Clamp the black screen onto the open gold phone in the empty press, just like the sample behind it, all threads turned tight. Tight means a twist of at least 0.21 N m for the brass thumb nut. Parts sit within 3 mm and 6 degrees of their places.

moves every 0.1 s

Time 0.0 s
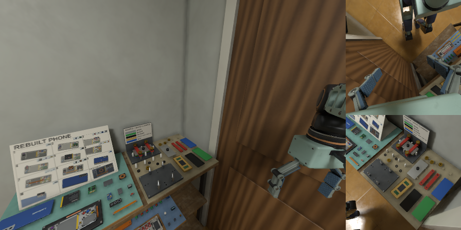C520 R591585311501600500400501501138e529510249 E500520

hold
B502498503
B507495511
B515489521
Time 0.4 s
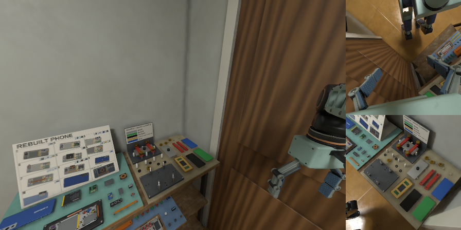C520 R591585311501600500400501501138e529510249 E500520

B524484532
B531479542
B537475551
B541473557
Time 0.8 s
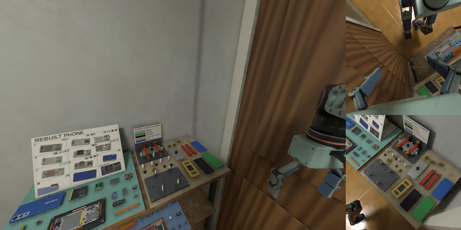C520 R591585311501600500400501501138e528510247 E500520

B547470564
B550468568
B551467570
B552467571
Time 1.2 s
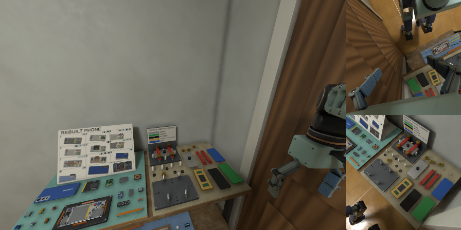C520 R591585311501600499400501501138e527511247 E500520

B551467570
B549468568
B545471563
B542473558
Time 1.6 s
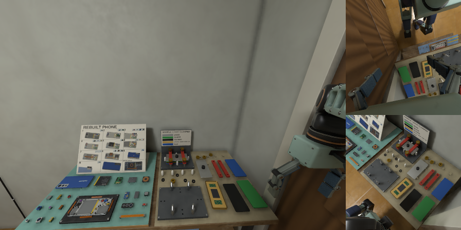C520 R591585311501600499400501501138e528511247 E500520

B536477550
B529481540
B522485531
B514489520
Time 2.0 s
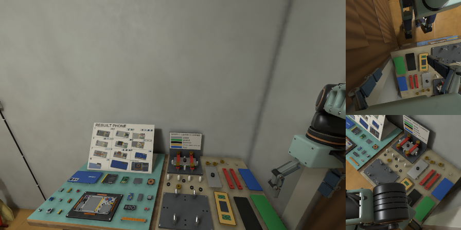C520 R591585311501600499400501501138e529511248 E500520

B507495510
hold
hold
hold
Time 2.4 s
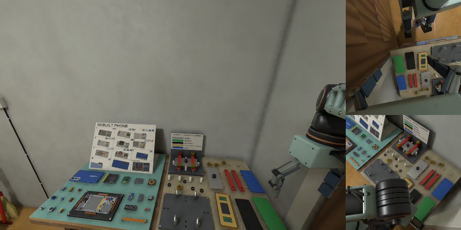C520 R591585311501600499400501501138e530510249 E500520

hold
hold
hold
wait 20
R499502505
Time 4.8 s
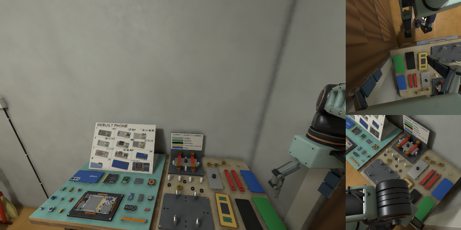C520 R591585311501600500400501501138e529510249 E500520

R498505515
R495508529
R491513542
R484518553
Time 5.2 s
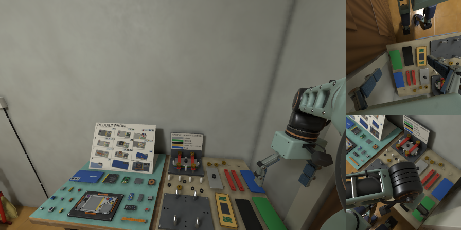C520 R589589325501600499400501501138e534510255 E500520

R476523561
R467527567e515506540
R457531569e509508545
R448534567e502511547
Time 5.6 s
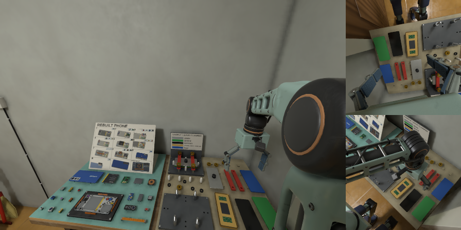C520 R574601354501600499400501501138e541513273 E500520

R443536560e496513545
R442534551e491514540
R444531541e489513534
R450527531e488512527
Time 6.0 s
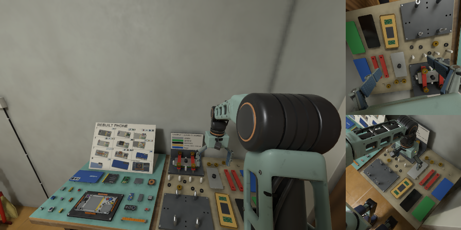C520 R550616375501600499400501501138e538519291 E500520

R461521521e489509519
R475513512
R490505505
R498501501501500501500
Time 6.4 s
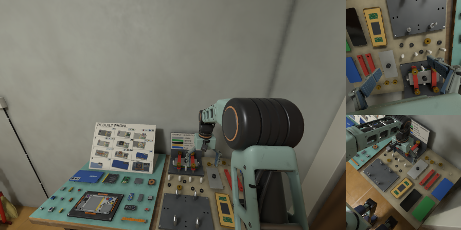C520 R541620380501600500400501500138e535522297 E500520

hold
R500500500
hold
E500512
E500538
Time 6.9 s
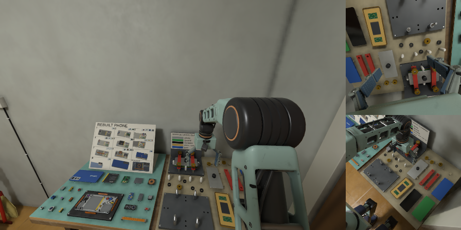C520 R541620380500600500400500500138e535522297 E500521

E500570
E500593
E500596
E500577
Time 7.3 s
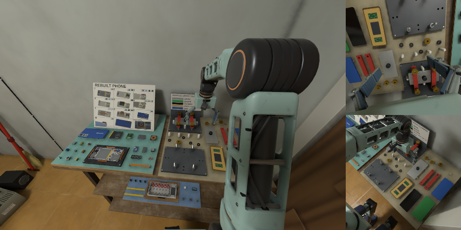C540 R541612381500600500400500501138e535514299 E500540

hold
hold
hold
hold
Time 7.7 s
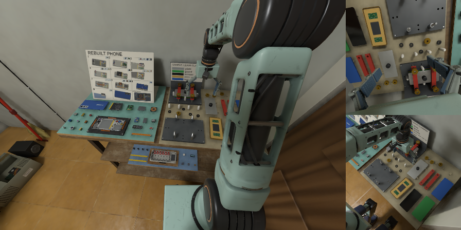C549 R541609383500600500400500501138e535510301 E500549

hold
hold
hold
R501505500500500500471
R502511501500500500460
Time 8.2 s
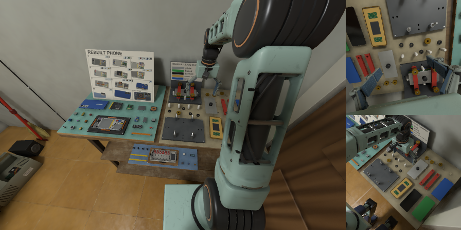C549 R541609383500600500400500501136e535510301 E500549

R502521501500500500460
R502528501501500501460
R501527500501500501460
R501520500500500500460
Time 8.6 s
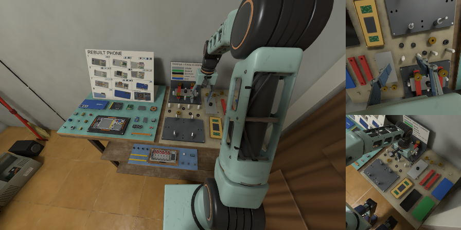C549 R542621384499600501400499501077e536512304 E500549

R500512500500500500460
R500505500500500500460
R500501499500500500470
hold
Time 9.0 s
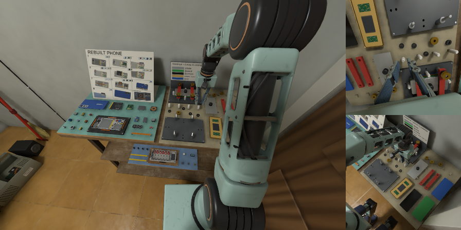C549 R542623384500600501400500501025e536513306 E500549

hold
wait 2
R500505501
R500510501
R500516501
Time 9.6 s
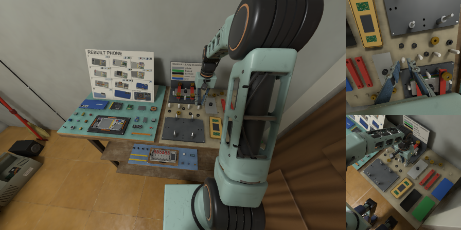C549 R542625384500600500400500501026e536514307 E500549

R500517500
R500516500
R500512500
R500506500
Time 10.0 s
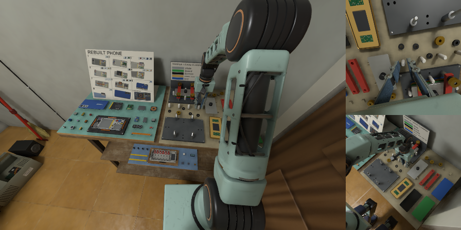C549 R542632384500600500400500501025e537516309 E500549

hold
hold
R500500500500500499474
hold
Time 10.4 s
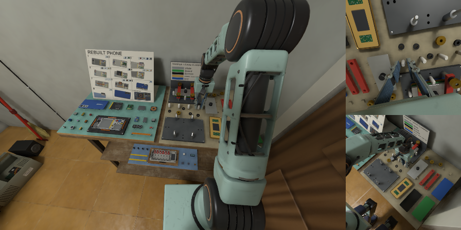C549 R542632384500600501400500501024e536516310 E500549

R500500500500500500500
hold
R500500500
hold
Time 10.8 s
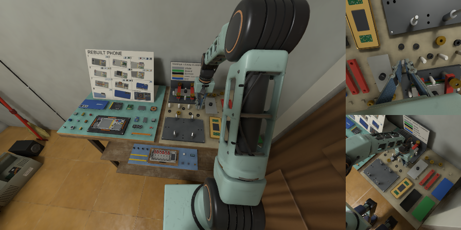C549 R542632384500600501400500501012e536516310 E500549

hold
hold
R500495500
R500489498
R499485489
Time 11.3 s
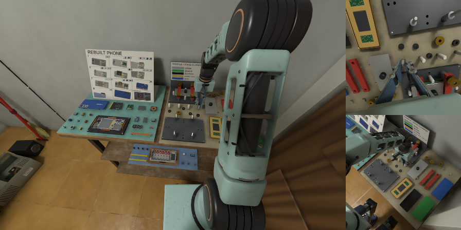C549 R542630384500600501400500501012e536515308 E500549

R497485477
R495490463
R494496454
R493500450
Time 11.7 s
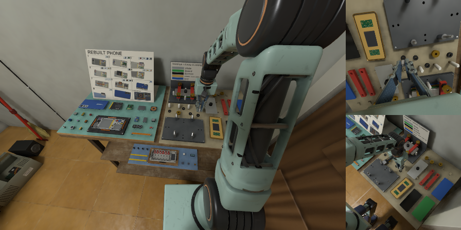C549 R540626369500600501400500501012e535508296 E500549

R494500451
R494501452
R494501456
R495504466
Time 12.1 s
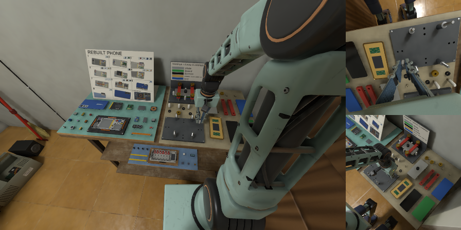C549 R537626349500600501400500501012e534502280 E500549

R497506480
R499507491
R500504498
R500502500
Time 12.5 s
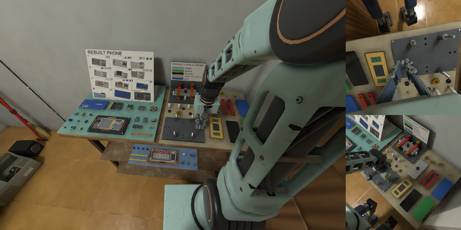C549 R536629343500600501400500501012e534501277 E500549

hold
hold
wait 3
R500501500
R500502500
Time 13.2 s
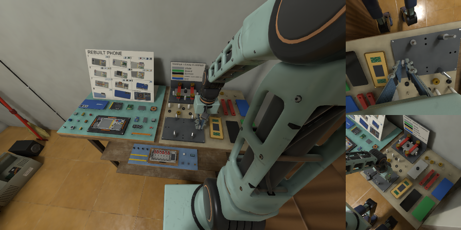C549 R536629343500600501400500501012e534501277 E500549

R500504500
R500506500
R501506500
R501505500
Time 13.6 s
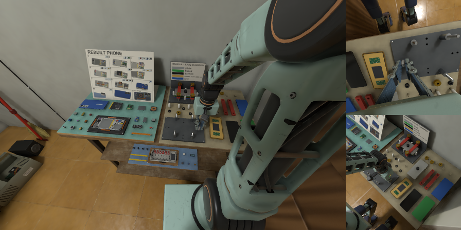C549 R536631343500600500400500501012e534502279 E500549

R501504499
R501503500
R501502500
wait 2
R500500500
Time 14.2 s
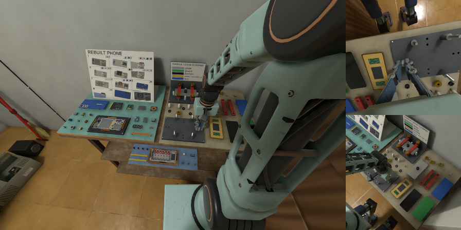C549 R536632343500600500400500501012e534502280 E500549

hold
hold
hold
R500500500500500500510
R500500500500500500509
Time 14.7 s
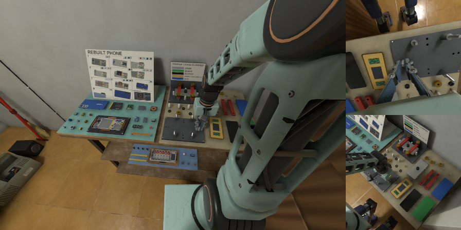C549 R536632343500600501400500501016e534502280 E500549

hold
hold
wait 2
R500495500
R501489500
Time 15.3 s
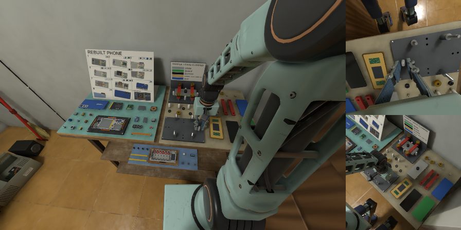C549 R536631343500600501400500501022e534502279 E500549

R500482500
R499478504
R496474516
R493473529500500500503
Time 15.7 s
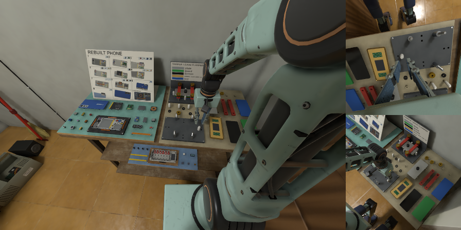C549 R535620348500600501400500501022e533501275 E500549

R490481541
R488489548
R488497551
R488502550500500500500
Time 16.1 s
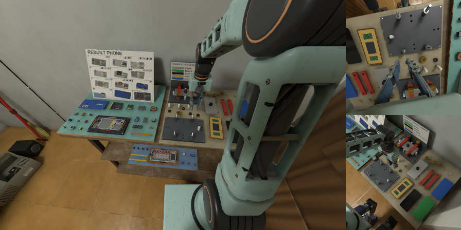C549 R531616366500600500400500501025e533505289 E500549

R488508549
R489513545
R492517532
R496519516
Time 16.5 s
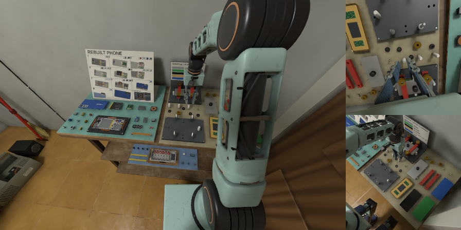C549 R527622385500600499400500501025e531513305 E500549

R499513505
R500507501
hold
hold
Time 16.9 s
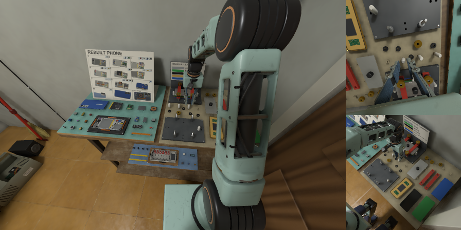C549 R527625386500600500400500501025e531515308 E500549

hold
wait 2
R500504501
R500508501
R500512500
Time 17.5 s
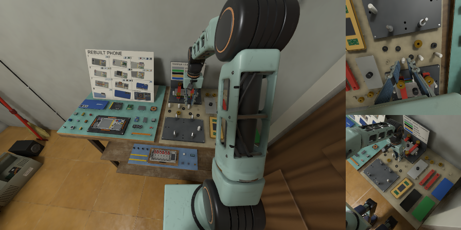C549 R527626386500600501400500501025e531515308 E500549

R500514499
R500513500
R500510500
R500505500
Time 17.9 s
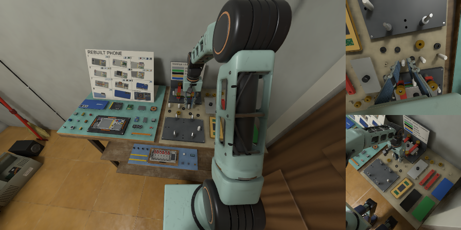C549 R527632386500600500400500501025e531517310 E500549

hold
hold
R500500500500500500475
hold
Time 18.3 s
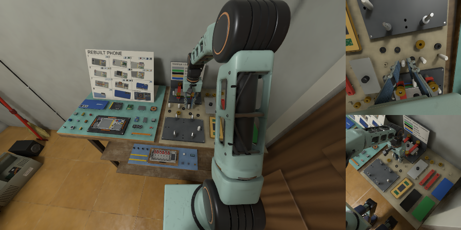C549 R527632386500600501400500501025e531517311 E500549

hold
hold
hold
hold
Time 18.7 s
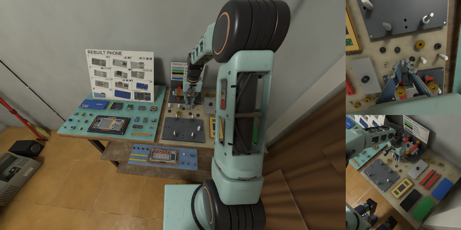C549 R527632386500600501400500501012e531517311 E500549

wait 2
R500495500
R499489498
R496486489
R492486477
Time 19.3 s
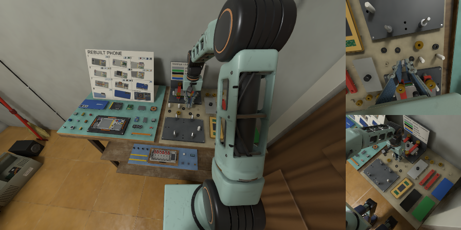C549 R526629384500600501400500501012e531515308 E500549

R489490465
R487495458
R486499456
R486501457
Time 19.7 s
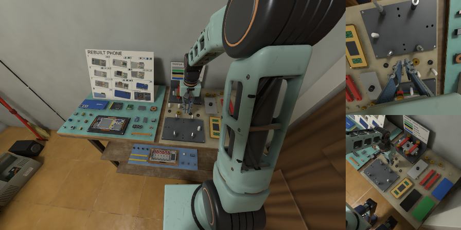C549 R521626367500600501400500501012e529507294 E500549

R489504467
R493506478
R497506489
R499504496
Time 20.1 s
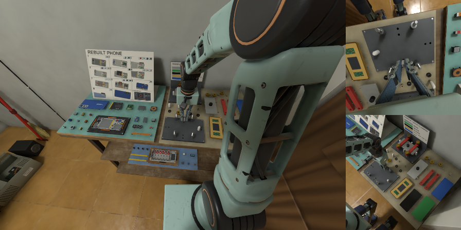C549 R517628357500600501400500501012e529504288 E500549

R500502500
hold
hold
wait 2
R500501500
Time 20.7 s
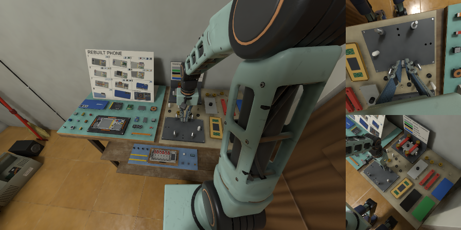C549 R517629357500600501400500501012e529505288 E500549

hold
R500502500
R500503500
R500503500
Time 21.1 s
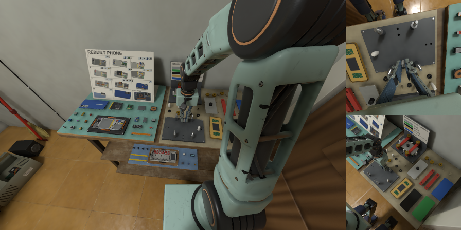C549 R517629357500600501400500501012e529505289 E500549

R500503500
R500503500
R500504501
R500505501
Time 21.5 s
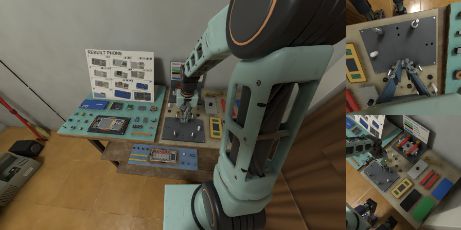C549 R517631357500600500400500501012e529505290 E500549

R500505501
hold
R500502501
R500501501
hold
hold
R500500500500500500500
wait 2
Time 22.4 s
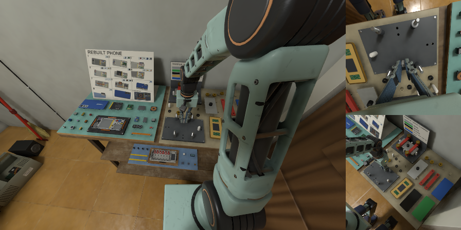C549 R517632357500600500400500501012e528506291 E500549

hold
R500500500500500500510
R500500500500500500509
hold
hold
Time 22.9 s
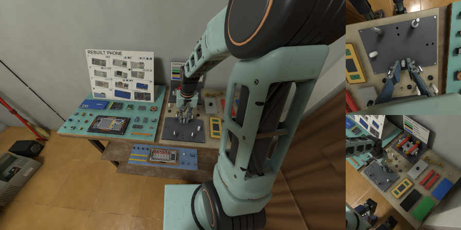C549 R517632357500600500400500501022e528506291 E500549

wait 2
R500495501
R500488501
R499482504
R498480511501500500503
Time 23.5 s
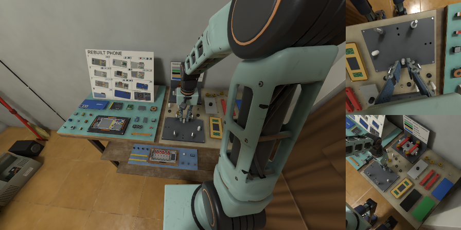C549 R517627358500600500400500501022e529505289 E500549

R495483527
R492488543500500500504
R490496552
R490501551
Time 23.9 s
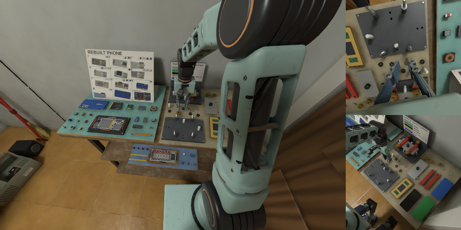C549 R515622371500600501400500501026e527509298 E500549

R491504543
R494507531
R497506516
R499505504
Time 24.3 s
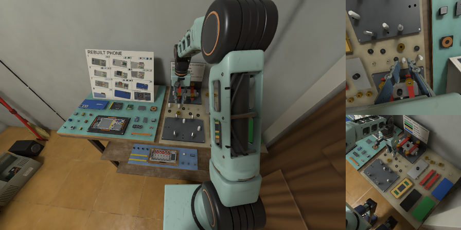C549 R512624387500600500400500501026e526516310 E500549

R500502500
hold
R500500500500500500500
hold
R500500500
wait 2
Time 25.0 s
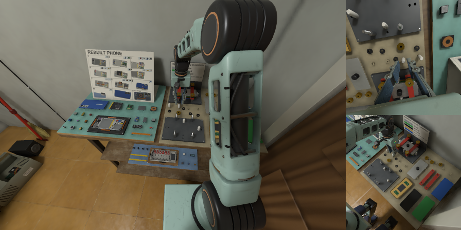C549 R512625388500600501400500501026e525516310 E500549

R500503500
R500508500
R500513500
R500514500
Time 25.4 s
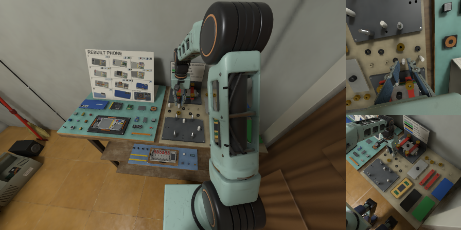C549 R512629388500600500400500501026e525517311 E500549

R500512500
R500509499
R500505499
R500502500
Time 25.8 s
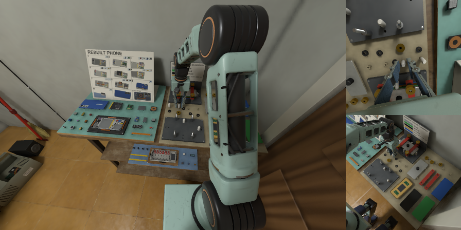C549 R512632387500600501400500501026e525518312 E500549

hold
R500500500500500500474
hold
hold
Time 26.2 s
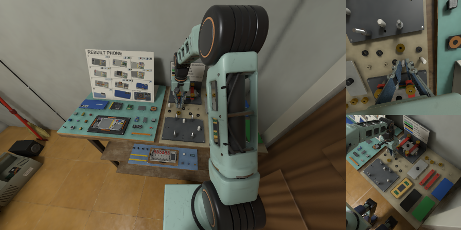C549 R512632387500600501400500501013e525518312 E500549

hold
hold
hold
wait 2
R500494500
